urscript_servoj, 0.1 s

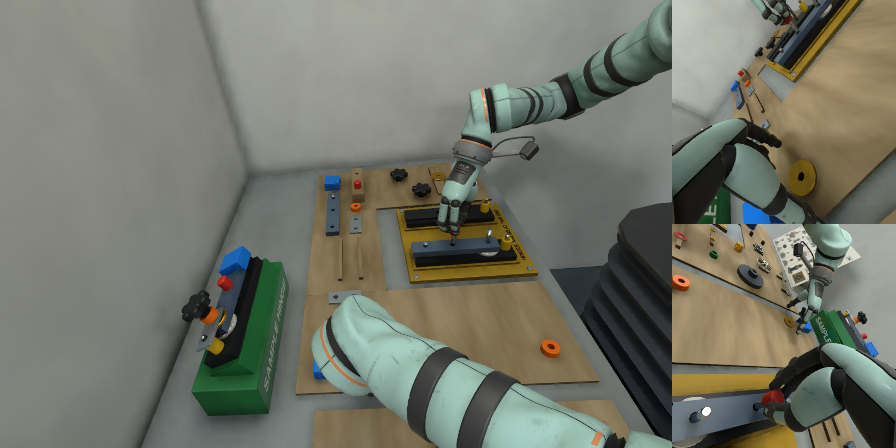R joints 8 51 -17 129 76 -81 22, 368 -215 84, -1 0 -100, 71 70 0, 11, tips 12 26 104, 20 49 105, 5 50 105. L joints 64 21 -61 55 111 -64 -43, 539 -1 24, 5 0 -100, 0 100 0, 60, tips 13 11 103, 13 -89 104, 6 -37 63. Torso joints 286. Base. Camera 528 300 501, 8 -79 -60, -99 -2 -11
servoj([0.1477, 0.8924, -0.2948, 2.2496, 1.3293, -1.4115, 0.3833]) # right
rq_move(221) # right
set_thumb([0.012, 0.026, 0.104]) # right
set_index([0.020, 0.049, 0.105]) # right
set_middle([0.005, 0.050, 0.105]) # right
servoj([1.1135, 0.3709, -1.0725, 0.9622, 1.9382, -1.1133, -0.7561]) # left
rq_move(64) # left
set_thumb([0.013, 0.011, 0.103]) # left
set_index([0.013, -0.089, 0.104]) # left
set_middle([0.006, -0.037, 0.063]) # left
set_torso([0.286])
set_base([0.000, 0.000, 0.0000])

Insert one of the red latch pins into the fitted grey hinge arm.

servoj([0.1447, 0.8891, -0.2916, 2.2360, 1.3399, -1.3970, 0.3664]) # right
rq_move(255) # right
set_thumb([0.012, 0.036, 0.101]) # right
set_index([0.019, 0.045, 0.104]) # right
set_middle([0.005, 0.044, 0.102]) # right
set_middle([0.006, -0.036, 0.062]) # left
